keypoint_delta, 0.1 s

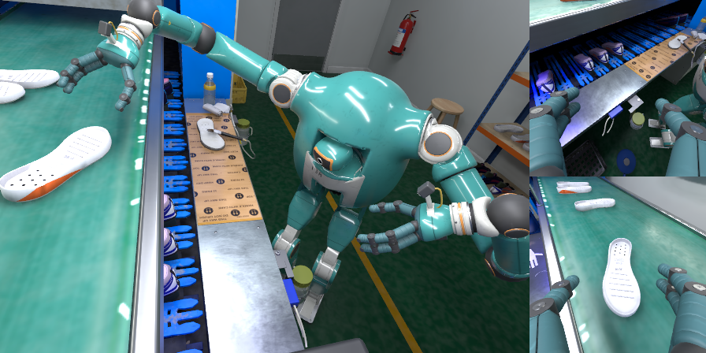R -326 329 621, -28 54 -79, -96 -12 26, 110, tips 0 -64 145, 12 63 147, -12 63 146. L 290 454 435, -76 57 32, 44 8 89, 107, tips 0 63 145, 12 -61 147, -12 -62 146. Camera 761, 9 63 77, 99 -14 0

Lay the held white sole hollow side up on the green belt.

done
